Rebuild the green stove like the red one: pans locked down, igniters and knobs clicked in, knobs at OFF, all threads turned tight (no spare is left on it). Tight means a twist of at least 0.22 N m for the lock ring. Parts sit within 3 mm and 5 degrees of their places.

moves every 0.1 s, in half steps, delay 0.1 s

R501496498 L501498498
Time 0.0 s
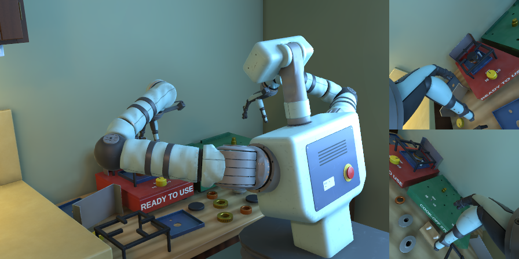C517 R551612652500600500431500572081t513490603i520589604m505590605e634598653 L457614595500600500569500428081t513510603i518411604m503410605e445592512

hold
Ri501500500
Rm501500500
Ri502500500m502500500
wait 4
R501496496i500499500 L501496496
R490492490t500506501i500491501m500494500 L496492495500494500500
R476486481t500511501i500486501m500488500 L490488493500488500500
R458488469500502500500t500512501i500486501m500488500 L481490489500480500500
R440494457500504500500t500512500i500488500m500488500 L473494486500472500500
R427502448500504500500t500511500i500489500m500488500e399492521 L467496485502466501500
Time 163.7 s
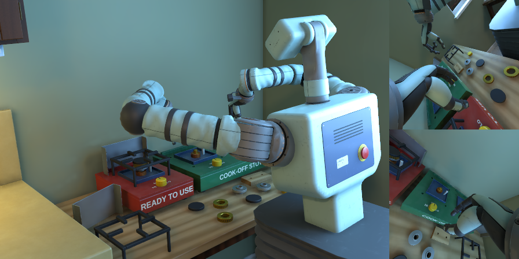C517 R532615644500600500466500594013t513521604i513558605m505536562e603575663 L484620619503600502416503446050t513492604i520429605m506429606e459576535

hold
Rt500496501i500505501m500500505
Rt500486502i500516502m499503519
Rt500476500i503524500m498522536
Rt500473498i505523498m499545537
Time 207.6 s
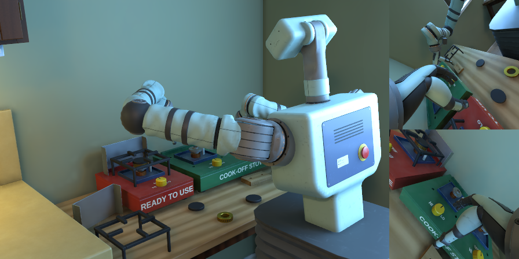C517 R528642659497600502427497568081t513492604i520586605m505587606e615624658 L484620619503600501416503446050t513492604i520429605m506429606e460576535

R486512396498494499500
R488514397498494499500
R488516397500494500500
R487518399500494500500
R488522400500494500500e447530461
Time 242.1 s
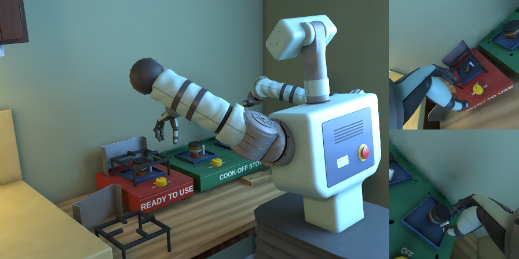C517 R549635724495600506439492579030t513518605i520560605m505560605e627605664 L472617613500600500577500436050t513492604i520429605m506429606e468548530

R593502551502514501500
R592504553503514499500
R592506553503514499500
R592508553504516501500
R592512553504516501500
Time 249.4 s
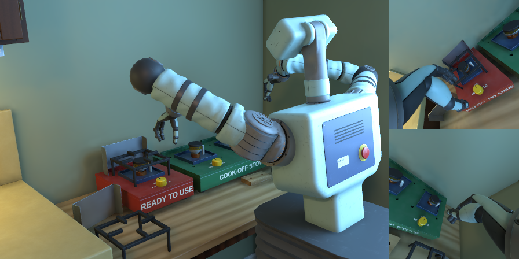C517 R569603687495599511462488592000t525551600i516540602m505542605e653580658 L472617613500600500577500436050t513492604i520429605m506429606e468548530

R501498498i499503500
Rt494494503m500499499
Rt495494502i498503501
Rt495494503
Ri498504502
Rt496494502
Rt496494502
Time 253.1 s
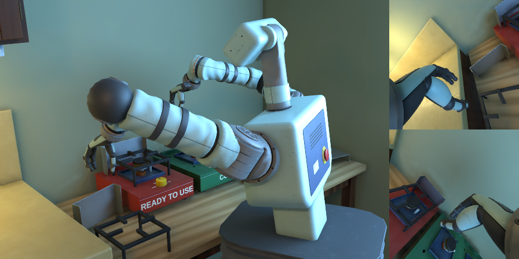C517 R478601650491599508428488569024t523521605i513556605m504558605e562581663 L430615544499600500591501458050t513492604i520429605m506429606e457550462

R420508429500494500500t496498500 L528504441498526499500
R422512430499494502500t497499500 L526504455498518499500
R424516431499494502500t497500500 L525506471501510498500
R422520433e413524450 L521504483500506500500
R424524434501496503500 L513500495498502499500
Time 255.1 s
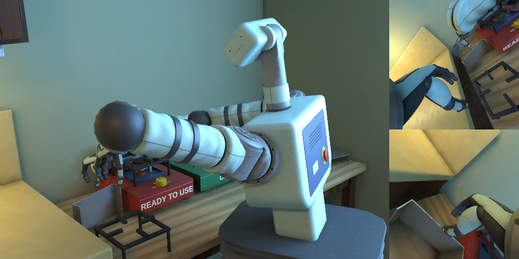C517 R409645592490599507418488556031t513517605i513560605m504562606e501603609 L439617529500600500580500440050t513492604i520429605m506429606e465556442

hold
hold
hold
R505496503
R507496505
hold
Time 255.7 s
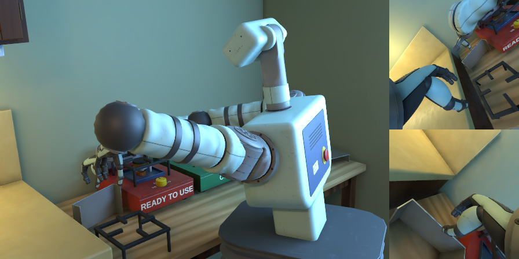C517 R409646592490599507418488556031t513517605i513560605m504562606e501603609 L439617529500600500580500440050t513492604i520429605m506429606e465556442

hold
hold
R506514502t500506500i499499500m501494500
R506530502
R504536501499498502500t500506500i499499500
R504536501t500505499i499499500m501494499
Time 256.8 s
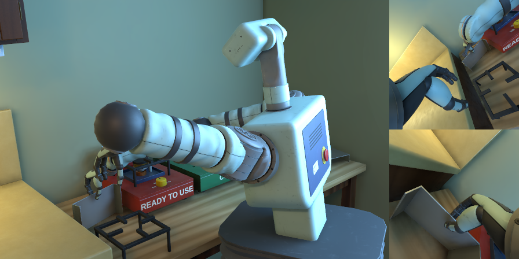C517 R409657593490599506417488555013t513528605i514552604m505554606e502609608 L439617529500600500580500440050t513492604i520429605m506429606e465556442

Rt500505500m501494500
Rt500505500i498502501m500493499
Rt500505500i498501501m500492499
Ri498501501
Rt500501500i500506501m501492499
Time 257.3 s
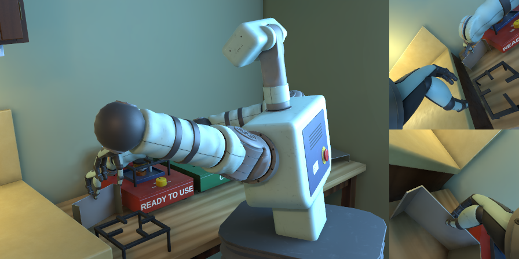C517 R410657593490599506417488555002t513534605i514548604m505549607e502609608 L439617529500600500580500440050t513492604i520429605m506429606e465556442

Rt502520491i500498498m500489494
Rt505537477i500489493m499481487
Rt508545463i499482489m498475481
Rt508543465i500481490
Rt507541466i499480489m499477484
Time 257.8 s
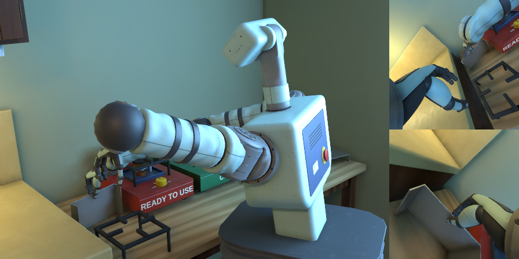C517 R409657593490599506417488555000t514539604i515548603m505547605e502609608 L439617529500600500580500440050t513492604i520429605m506429606e465556442

Rt501541466i492478487m499482487
Rt498542465i490479488m499485490
hold
Rt499534477i492482490m499489493
Rt498513495i497494498m500497498
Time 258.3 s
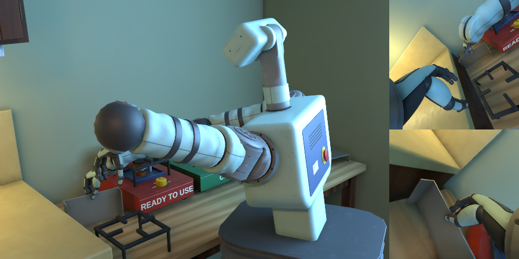C517 R409657593490599506417488555000t522539603i522548604m505541603e502609608 L439617529500600500580500440050t513492604i520429605m506429606e465556442

R504494501t500499500i500501500m500501500
Rt499499500i500501500m500502500
Rt499498500i501501500m500503500
Rt499498500i501502500m500503500
Rt497493500i500506500m500506501
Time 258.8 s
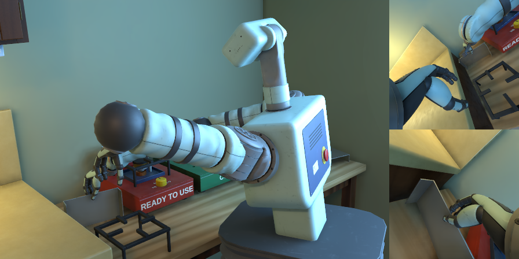C517 R410657593490599506417488555000t523535604i524550604m505542603e502609609 L439617529500600500580500440050t513492604i520429605m506429606e465556442

Rt493485500i499514500m500513502
Rt492484500i499514501m500515502
Rt493488500i498509501m500512501
Ri497501500
Ri498497500
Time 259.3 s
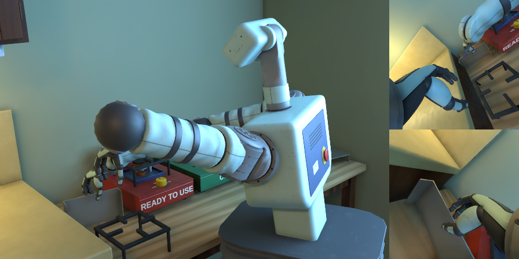C517 R410657593490599506417488555029t516520604i523565605m505558605e502609609 L439617529500600500580500440050t513492604i520429605m506429606e465556442

Rt499499500
Rt499500500i499498500m500501500
R504494501t499500500
R504484501e496486499
R503472502502502501500e494482501
R503458502
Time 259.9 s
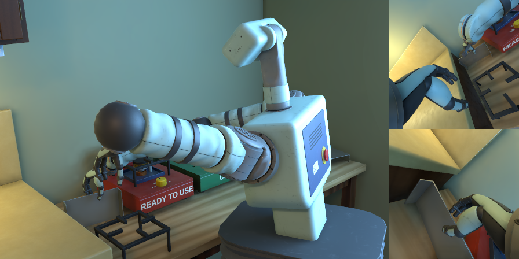C517 R410656593490599506417488555031t513518604i520562605m505561605e502608609 L439617529500600500580500440050t513492604i520429605m506429606e465556442

R503450499
R504458501
R504472501
R503484502
R503492502
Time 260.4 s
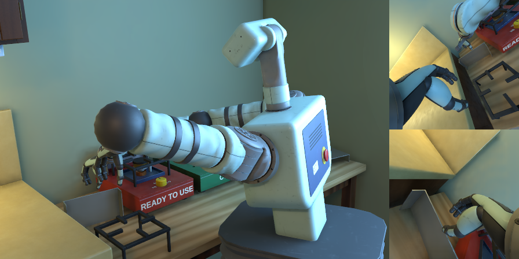C517 R410646593489599507418487556031t513518604i520562605m505561605e501604611 L439617529500600500580500440050t513492604i520429605m506429606e465556442

hold
hold
R503480499
R503460499
R504438501
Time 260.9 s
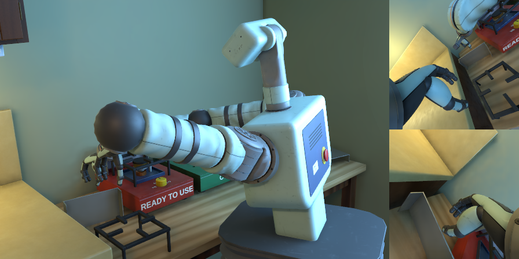C517 R409643593489599507418487556031t513518604i520562605m505561605e501603611 L439617529500600500580500440050t513492604i520429605m506429606e465556442

R504420501
R504416501
R504422501
R504440501e495464494
R504460501
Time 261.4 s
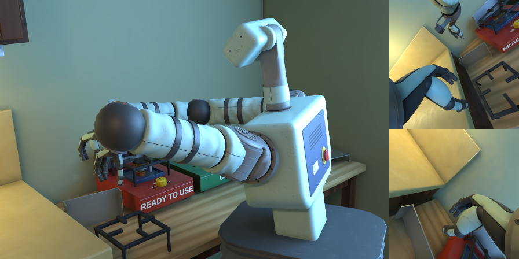C517 R410623593489599507418487556031t513518604i520562605m505561605e500594611 L439617529500600500580500440050t513492604i520429605m506429606e465556442

R503476502
hold
hold
R503498499
hold
B500501500
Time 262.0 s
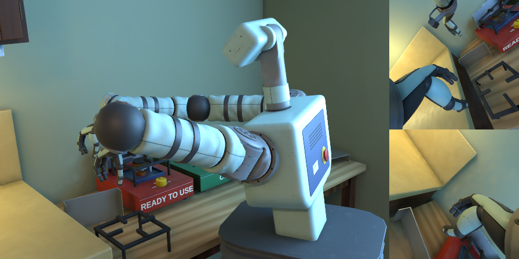C517 R409620593489599507418487556031t513518604i520562605m505561605e500590611 L439617529500600500580500440050t513492604i520429605m506429606e465556442

B504509500
B510522501
B515535501
B518543501
B518545502
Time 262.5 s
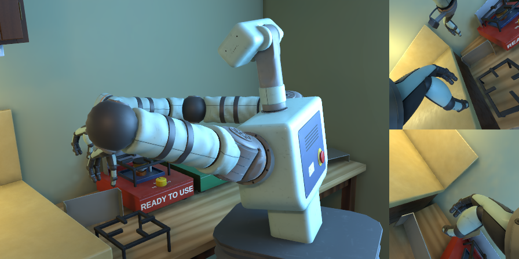C517 R403619588489599507418487556031t513518604i520562605m505561605e492590604 L433617524499600499580500440050t513492604i520429605m506429606e457556436

B516538502
B511526501
B505511500
hold
hold
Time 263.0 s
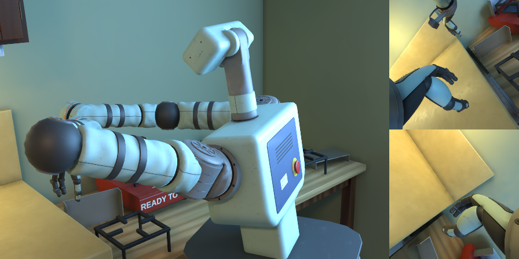C517 R386620573490599508418487555031t513518604i520562605m505561605e478590594 L416618509501600501580500440050t513492604i520429605m506429606e443555424

hold
R497500491501500498500
hold
hold
hold
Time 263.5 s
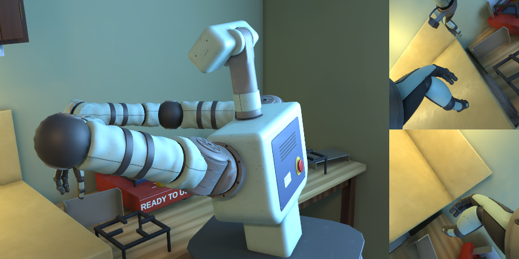C517 R388620574490599507418488555031t513518604i520562605m505561605e478590593 L417617510500600500580500440050t513492604i520429605m506429606e444556424

hold
hold
R512494508500504500500
R521494515500510500500
R536504529500518500500
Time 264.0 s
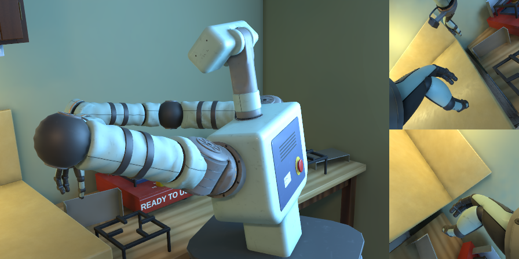C517 R389619575490599507418487556031t513518604i520562605m505561605e478590594 L417617511500600500580500440050t513492604i520429605m506429606e444556424

R548516543500524500500
R557530548500528500500
R558546549500530500500
R551560542498530499500
R541568535499528497500
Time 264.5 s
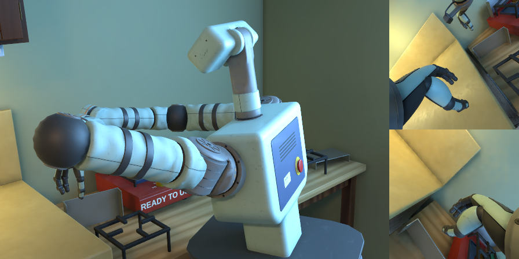C517 R401626586491599509433487573031t513518604i520562605m505561605e483597605 L417617511500600500580500440050t513492604i520429605m506429606e444556424

R529568525501522498500e512532508
R520560514500516500500
R510544507500512500500
R505530503500508500500
R504512501
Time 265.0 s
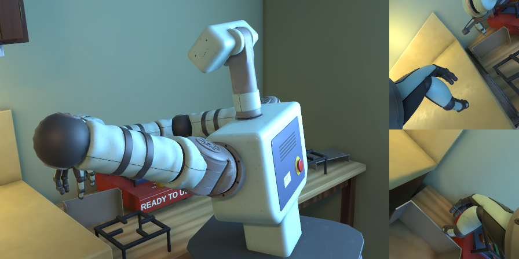C517 R407644591493599511448487585031t513518604i520562605m505561605e486606607 L417617510500600500580500440050t513492604i520429605m506429606e444556424

hold
hold
R504514501t500505500i500496500m500496500
R503530499501502498500
R503538499i500496500m500496500
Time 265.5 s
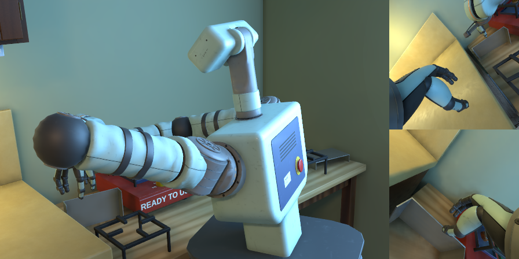C517 R408647591493599511450488585030t513518604i520561605m505561605e487608607 L417617510500600500580500440050t513492604i520429605m506429606e444556424

R503538499t500504500i500496500m500496500
R503528499t500504500i500496500m500496500
R504518501i500496500m500496500
R504508501t500503500i500496500m500496500
Rt500504500i500496500m500496500
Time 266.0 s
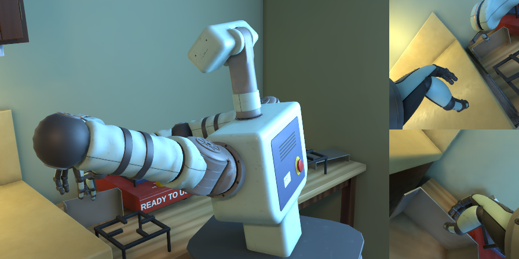C517 R408657591494599511450488586017t513525604i520554605m505554605e487612605 L417617510500600500580500440050t513492604i520429605m506429606e444556424

Ri500496500m500496500
Rt499504500i500496500m500496500
Rt499504500i500496500m500496500
Rt500504500i500496500m500495500
Rt500504500i500495500m500495500
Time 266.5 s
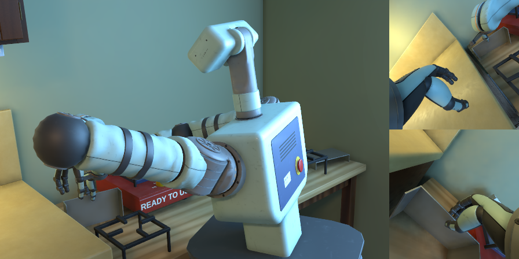C517 R408657591494599511450488586006t513530604i520549605m505548605e487612605 L417617510500600500580500440050t513492604i520429605m506429606e444556424

Rt500504500i500495500m500495500
Rt500502500m500499500
Rt502518492i498492496m499491495
Rt505535478i496484490m499483488
Rt508543465i494478486m498477483
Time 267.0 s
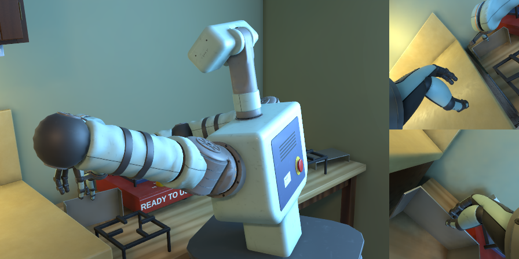C517 R408657591494599511450488586000t513533605i520544606m505545606e487612605 L417617510500600500580500440050t513492604i520429605m506429606e444556424

Rt508541467
Ri495476486
Rt507540468
hold
hold
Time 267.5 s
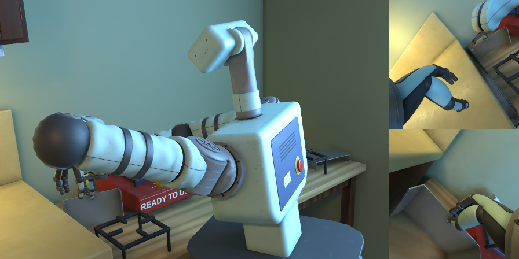C517 R408657591494599511450488586000t514536603i520545605m505544605e487612605 L417617510500600500580500440050t513492604i520429605m506429606e444556424

hold
hold
R503494499
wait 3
R503486499
R503476499
R504460501
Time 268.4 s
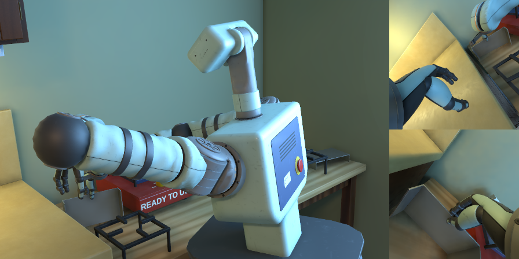C517 R408656591494599511450488586000t514536603i520545605m505544605e487612605 L417617510500600500580500440050t513492604i520429605m506429606e444556424

R504444501
R504426501e493464507
R504412501t506539469e490454508
R503398499
R502390501
